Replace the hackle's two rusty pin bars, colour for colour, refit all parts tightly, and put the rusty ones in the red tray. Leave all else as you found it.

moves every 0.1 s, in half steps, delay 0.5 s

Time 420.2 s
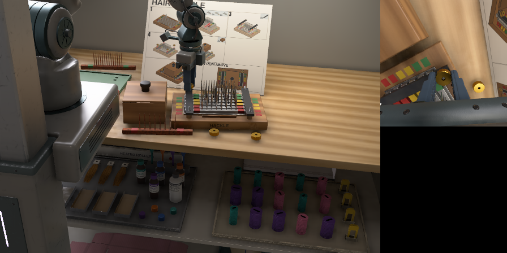C529 R505665603501600500547500588025e453539581

R499500501500574500500
hold
hold
hold
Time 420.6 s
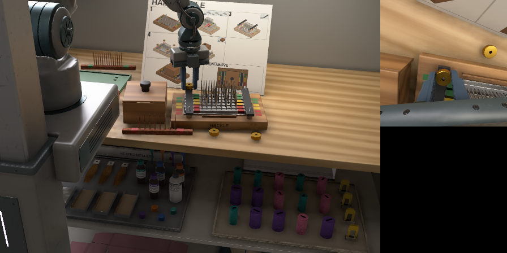C529 R505665603501600500600499506025e443545588

R499500501500498500510
hold
R500500500
hold
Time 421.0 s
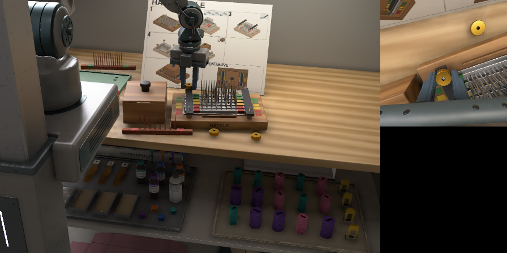C529 R505665603501600500596499474025e441547589

R501500499500472500500
R500500500500426500500
R500500500500390500500e525480485
R500500500499378501500
R499500499499376501500
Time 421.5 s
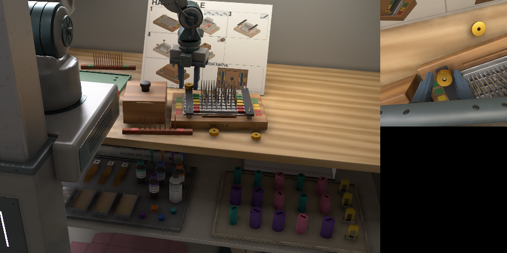C529 R505665604501600500597499474035e441547589

R500500500500376500500
R500500500501376501500
R499500501501376501500
R500498500500376500500
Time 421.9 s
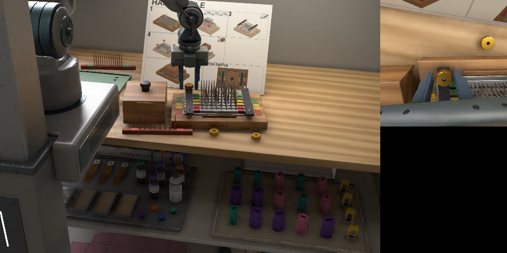C529 R505665604501600500595499530035e445544586

R499498499500376500500
R499500499500376500500
R500500500500376500500
R500500500500376500500
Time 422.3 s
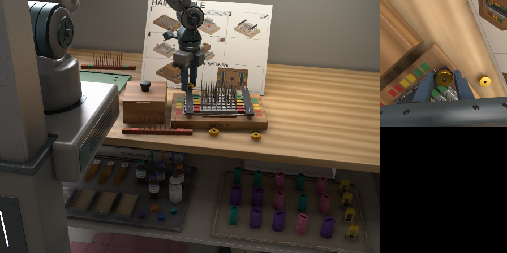C529 R505665604500600499536500593035e454538581

R500500500500376500500
R500500500500376500500
R500500500500376500500
R500500500500376500500
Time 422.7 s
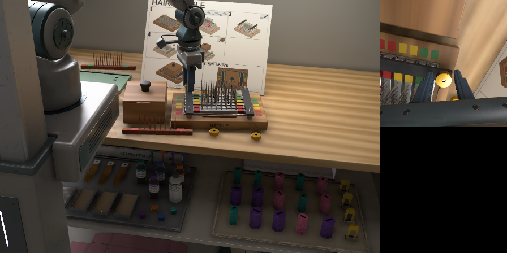C529 R505665603501600500449501586035e462535575

R500500500500378500500
R500500500500378500500e532500475
R500500500500376500500
R500500500500376500500
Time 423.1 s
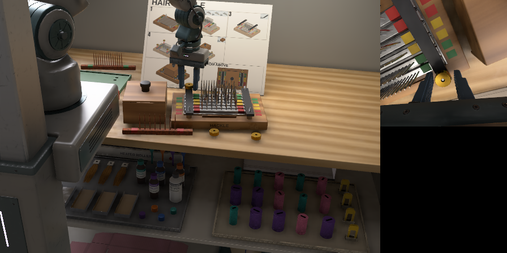C529 R505666603501600500401501513035e470533569

R500500500500376500500
R500500500500376500500
R499500499500378500500
R500500500500404500500
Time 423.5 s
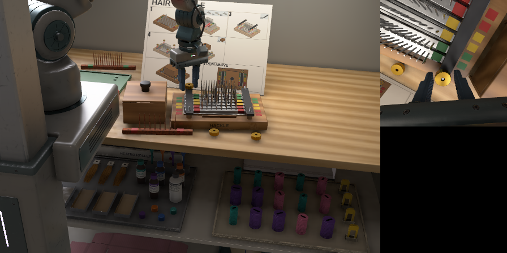C529 R505666603501600500428500431035e478533563

R500500500500452500500
R500500500500486500464
hold
hold
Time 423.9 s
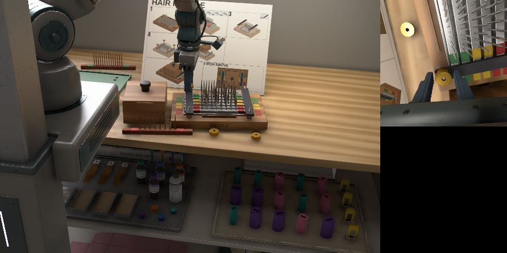C529 R505666603501600499510499401035e486535556

hold
R499500501500528500500
R499500501500574500500
R500500500500606500500
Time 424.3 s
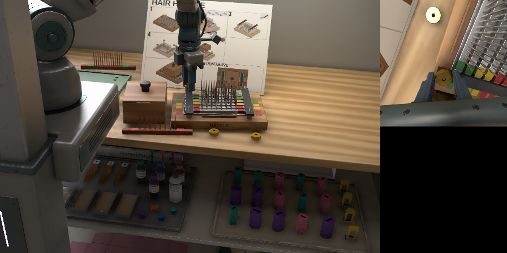C529 R505666603501600499542499409026e488536554

R500500500500618500500
R499500499500620500500
R499500499500620500500e459492532
R499500499500618500500
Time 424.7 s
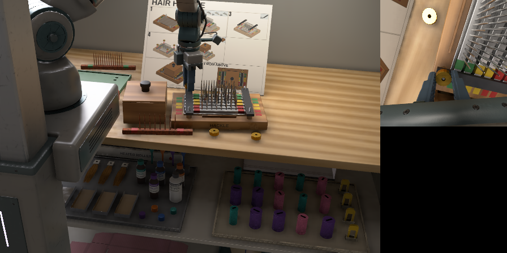C529 R505666603501600499519499402026e486535556

R499500499500618500500
R499500499500620500500
R497500497499620499500
R497500497499620499500
